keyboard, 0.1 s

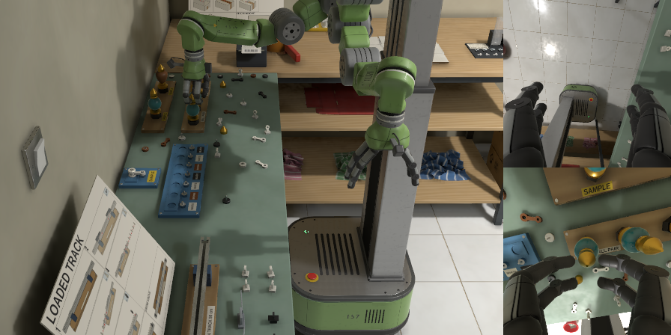R -182 919 1766, 0 100 1, 20 -1 98, 30, tips 18 -23 131, 18 23 131, -18 22 131, -18 -22 130. L 296 807 1162, 0 100 0, -100 0 -7, 126, tips 18 74 147, 18 -74 147, -18 -74 147, -18 74 147. Base. Camera 1016, 0 56 83, 100 1 0

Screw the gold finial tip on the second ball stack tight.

R> w2 q7
